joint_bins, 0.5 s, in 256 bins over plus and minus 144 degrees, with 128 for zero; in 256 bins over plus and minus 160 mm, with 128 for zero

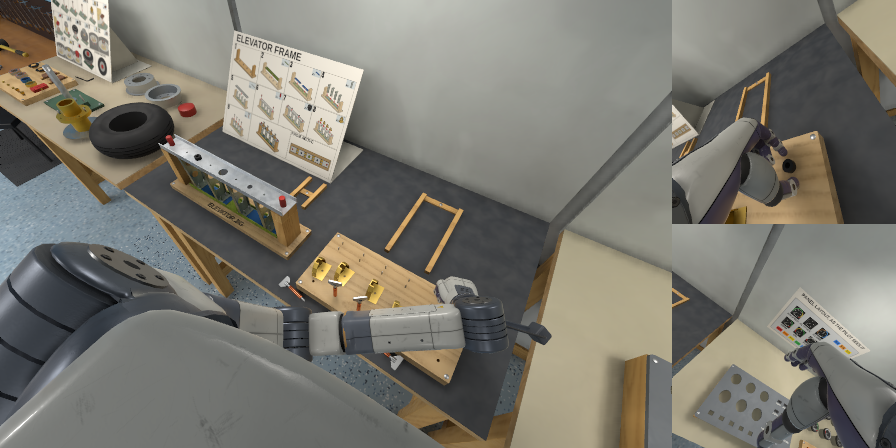R joints 117 89 -67 107 -86 103 -161, 392 -470 556, 0 0 -100, 100 0 0, 96, tips 15 -12 123, 21 106 124, 4 106 125, -13 107 122, -28 104 102. L joints 20 -1 -54 93 -20 -94 70, 475 -35 47, 0 0 -100, -95 -33 0, 19, tips 15 -23 124, 15 -71 125, 6 -44 74, -10 -40 66, -21 -39 60. Torso joints 854. Base. Camera 112 42 698, 51 34 -79, 56 -83 0

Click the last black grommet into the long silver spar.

128 128 128 128 128 128 128 255 128 128 128 128 128 128 128 128 128 128 128 128 128 128 128 128 128 128 128 128 128 128 33 128 125 128 128 132 128 128 128 128 128 128 128 128 128 128 128 128 128 128
